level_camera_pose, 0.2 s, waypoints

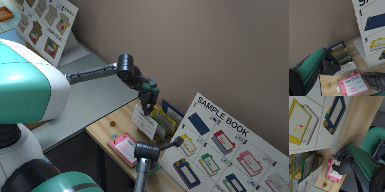R 44 950 739, -20 45 87, 31 87 -38, 17, tips 15 31 124, 21 63 126, 4 63 125, -12 64 122, -27 65 109. L 45 855 847, -2 96 -26, -70 -20 -69, 0, tips 15 -41 125, 16 -53 126, 7 -45 65, -10 -41 58, -22 -41 53. Base. Camera 1000, 3 68 74, 100 -4 0
R511737435480545587531587462017t500500500i500500500m500500500r500500500l500500500 L511714462498596474430480431000t500500500i500500500m500500500r500500500l500500500 B500500500

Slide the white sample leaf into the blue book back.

R513732434483529594541589480017t500500501i500501500m500500499 L509713462486591462432463437000t500492497i501508498l501501501
